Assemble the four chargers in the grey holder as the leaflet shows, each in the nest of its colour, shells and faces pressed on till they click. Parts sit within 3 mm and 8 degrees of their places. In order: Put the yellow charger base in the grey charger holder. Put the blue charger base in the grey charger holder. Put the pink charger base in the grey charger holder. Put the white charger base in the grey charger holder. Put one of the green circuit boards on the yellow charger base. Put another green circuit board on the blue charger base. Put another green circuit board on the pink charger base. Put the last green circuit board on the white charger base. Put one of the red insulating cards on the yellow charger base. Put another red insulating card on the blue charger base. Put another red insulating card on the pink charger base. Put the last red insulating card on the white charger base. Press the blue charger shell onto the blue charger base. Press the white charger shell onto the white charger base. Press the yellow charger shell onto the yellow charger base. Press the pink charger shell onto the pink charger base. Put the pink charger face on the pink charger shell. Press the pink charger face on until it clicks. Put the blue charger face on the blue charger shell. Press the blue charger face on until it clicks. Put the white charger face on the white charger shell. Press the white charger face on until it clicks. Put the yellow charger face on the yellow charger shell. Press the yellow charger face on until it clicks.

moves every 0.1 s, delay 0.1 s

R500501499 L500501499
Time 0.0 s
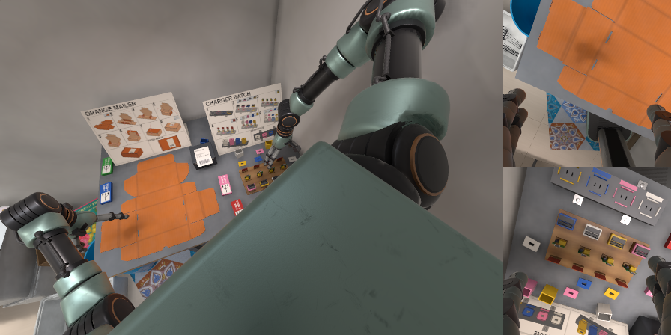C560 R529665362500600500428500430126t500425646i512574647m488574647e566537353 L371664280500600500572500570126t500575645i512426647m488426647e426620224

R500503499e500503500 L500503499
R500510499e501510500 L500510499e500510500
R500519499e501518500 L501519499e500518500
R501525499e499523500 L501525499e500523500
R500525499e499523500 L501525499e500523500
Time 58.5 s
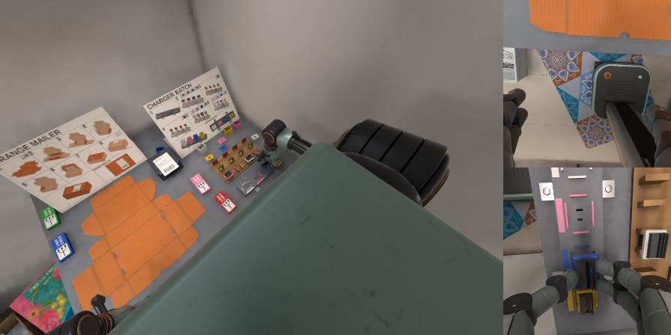C560 R517686363495600505431493572017t500482645i512516646m488517646e576615307 L416669222500600500572500570126t500575645i512426647m488426647e462621158

hold
hold
R500501500
hold
R500503500500500499500
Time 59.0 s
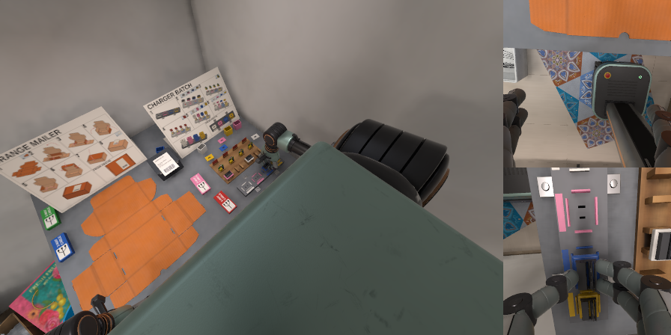C560 R518689363495600504431493572017t500482645i512516646m488517646e576616306 L417669222500600500572500570126t500575645i512426647m488426647e462621158

R499505499501500498500
R499506499
R500506499
R501507500
R500507500
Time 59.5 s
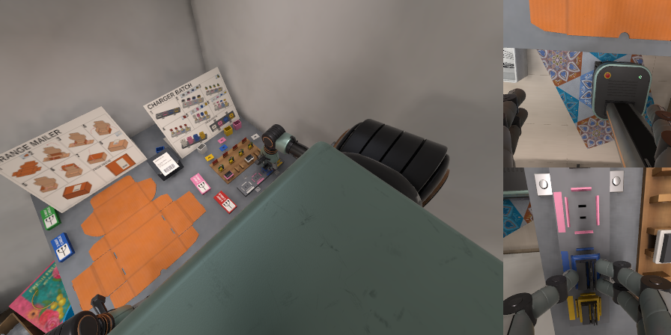C560 R518691363497600505431494572017t500482645i512516646m488517646e574617305 L417669222500600500572500570126t500575645i512426647m488426647e462621158

R500507500
R500507500
R500507499
R500505499
hold
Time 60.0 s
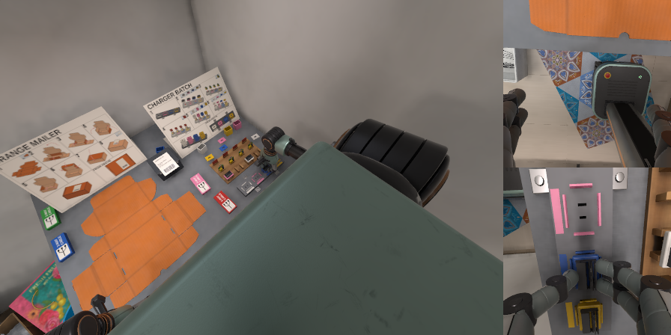C560 R518694363497600505431494572017t500482645i512516646m488517646e573618304 L417669222500600500572500570126t500575645i512426647m488426647e462621158

hold
Rt500505499i500496499
R500500500t500502500i500499500m500499500
Rt500499500i500501500m500501500
Rt500498500i500502500m500502500
Rt500497500i500504500m500504500
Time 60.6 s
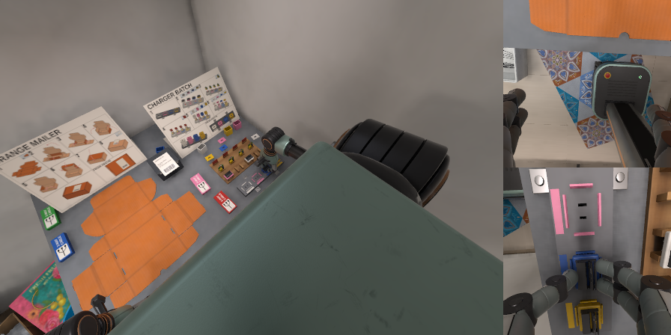C560 R518694363497600505431494572019t500481646i512517647m488518647e572619304 L417669222500600500572500570126t500575645i512426647m488426647e462621158

R500499500t500496500i500505500m500505500
R500491500t500488500i500512500m500512500
R499482499t500486500i500514500m500513500
R494479498i500511500
R486483497m500506500
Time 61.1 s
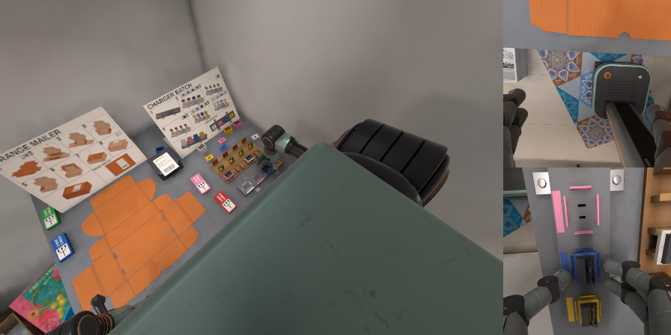C560 R518690363497600505431494572040t500470646i512528647m488528647e574617305 L417669222500600500572500570126t500575645i512426647m488426647e462621158

R471490494
R459497491499500500500
R451500490
R449500490499500499500
R450500489
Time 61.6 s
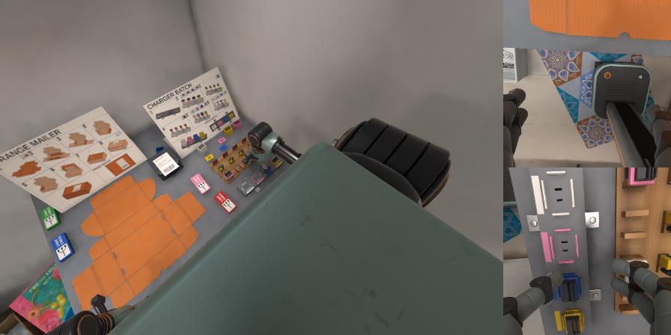C560 R502685360496600504431494572052t500465646i512534647m488534647e561624302 L417669222500600500572500570126t500575645i512426647m488426647e462621158

R451501489499500500500
R451501489499500500500
R455501491
R464503492
R474506494
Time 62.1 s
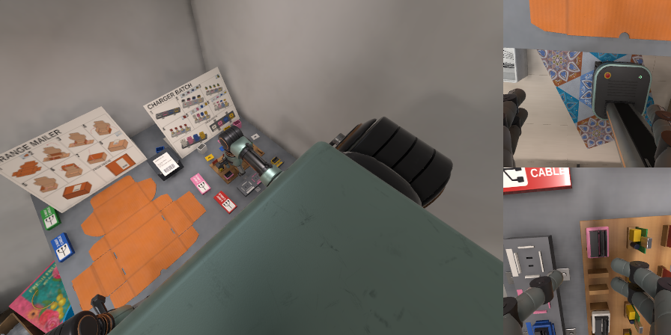C560 R477685354497600503431496572052t500465646i512534647m488534647e534628296 L417669222500600500572500570126t500575645i512426647m488426647e462621158

R487505497
hold
R501501499
hold
hold
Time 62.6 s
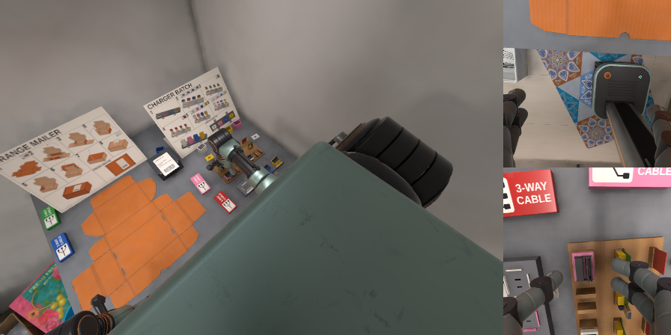C560 R470687353497600503431496572052t500465646i512534647m488534647e527628294 L417669222500600500572500570126t500575645i512426647m488426647e462621158

hold
R502509501t500509500i500492500m500491500
R504516501t500512500i500488500m500488500
R504518501500499500500t500512500i500488500m500488500
R502513500t500513500i500488500m500488500
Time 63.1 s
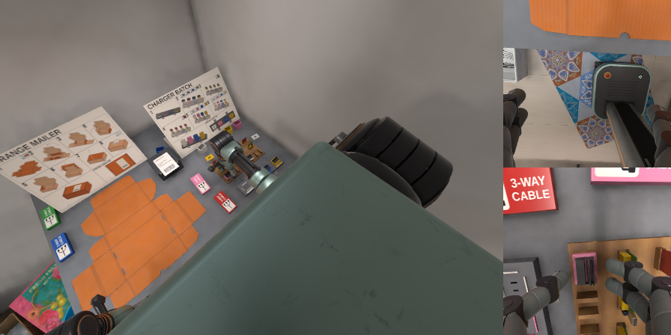C560 R471691353497600503431496572035t500474646i512526647m488525647e527628295 L417669222500600500572500570126t500575645i512426647m488426647e462621158

R501508500t500502499i500499499m500498499
Rt500506498i500496499m500495499
Rt500505498i500496499m500496499
hold
hold
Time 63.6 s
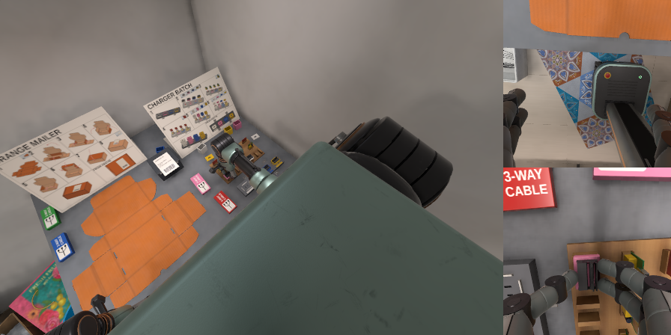C560 R471693353497600503430496571019t500482644i512518646m488518646e527628295 L417669222500600500572500570126t500575645i512426647m488426647e462621158

Rt500505499i500496499m500496499
Rm500495499
R500501499
R500495499t500506498i500495499
R500488500
R500480500m500495499
R502476500
R509479499
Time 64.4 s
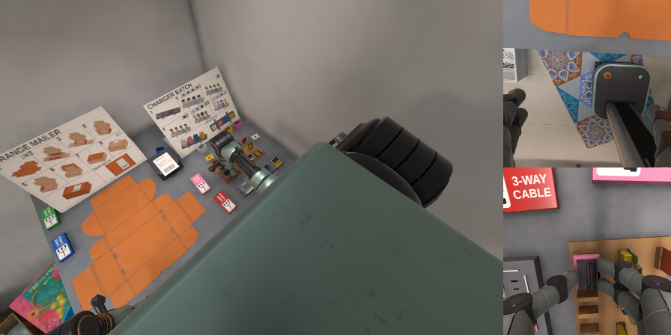C560 R471688353497600503430496571017t500483645i512518646m488517647e528628294 L417669222500600500572500570126t500575645i512426647m488426647e462621158

R519487499
R532494498
R542499497
R548501497499501500500
R550502497
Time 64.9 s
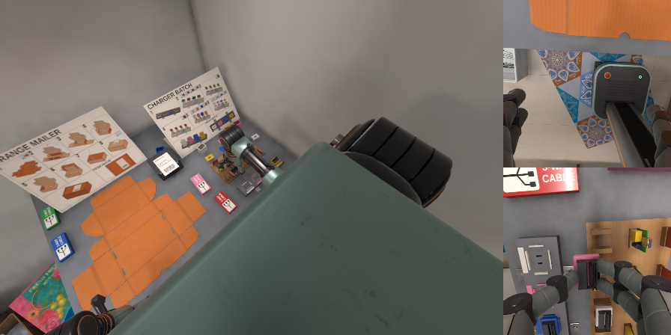C560 R485682352497600503430496571017t500483645i512517646m488517647e545628295 L417669222500600500572500570126t500575645i512426647m488426647e462621158

R548505497
R542510497
R528516498
R514520498
R504515499
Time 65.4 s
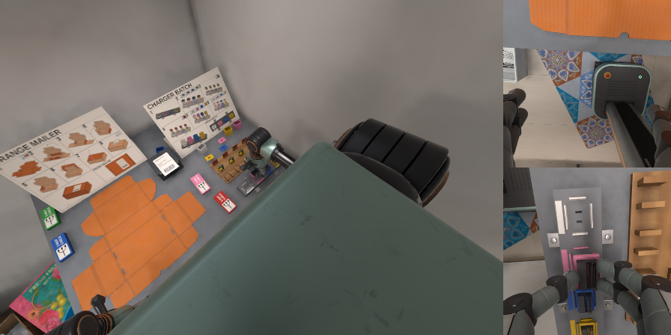C560 R505686351497600502431497572017t500483645i512517646m488517647e564624296 L417669222500600500572500570126t500575645i512426647m488426647e462621158

hold
R500502500
R500501500
hold
R500502500502499500500
R501504499503498500500
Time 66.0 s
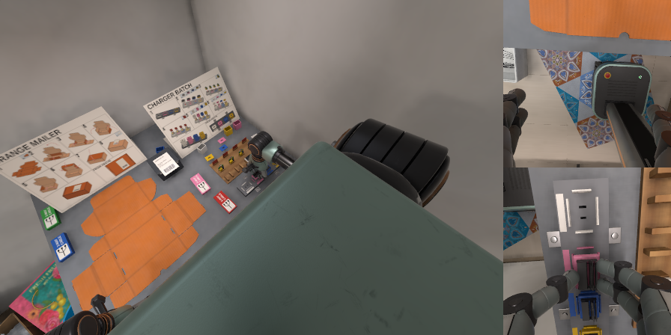C560 R505689351497600502431497572017t500483645i512517646m488517647e564624296 L417669222500600500572500570126t500575645i512426647m488426647e462621158

R501506499
R501507499
R500508500
R500507499
R500507499
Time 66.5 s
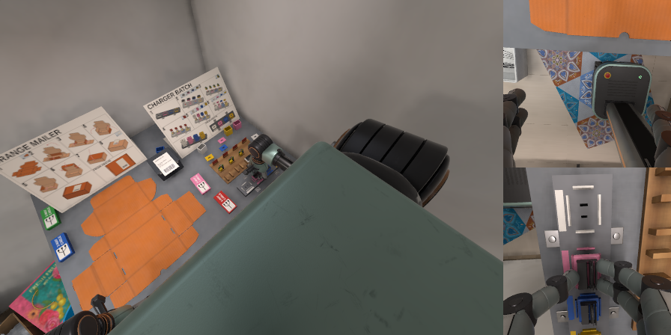C560 R506691351497600505429495571017t500483645i512517646m488517647e564625294 L417669222500600500572500570126t500575645i512426647m488426647e462621158

R500507499
R500507500
R500505500
hold
hold
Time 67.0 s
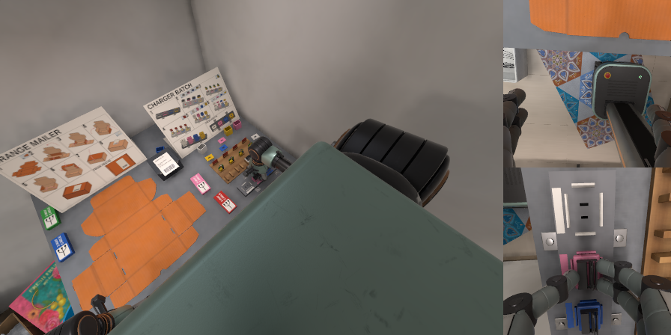C560 R506694351497600505429495571017t500483645i512517646m488517647e563625293 L417669222500600500572500570126t500575645i512426647m488426647e462621158

Rt500505499i500496499m500496499
R501501500t500502500i500499500m500499500
Rt500499500i500501500m500501500
Rt500498500i500502500m500502500
R500501500t500496500i500503500m500503500
R500499500t500495500i500504500m500504500
R500490500t500486500i500512500m500512500
R500482501t500486500i500513500m500514500
